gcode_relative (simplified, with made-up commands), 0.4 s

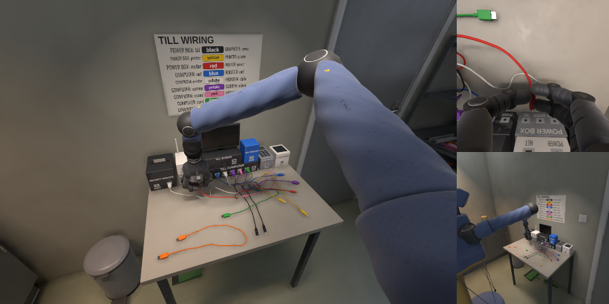R 814 -79 881, 13 -1 -99, 4 100 0, 1, tips 0 -14 159, 15 6 160, -15 13 161. Base. Head -17 32. Camera 143 -30 1500, 81 -25 -54, -29 -96 0

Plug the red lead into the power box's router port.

G91 G1 X46.4 Y19.8 Z-37.0 A0.1 B0.2 C0.8 S0.4
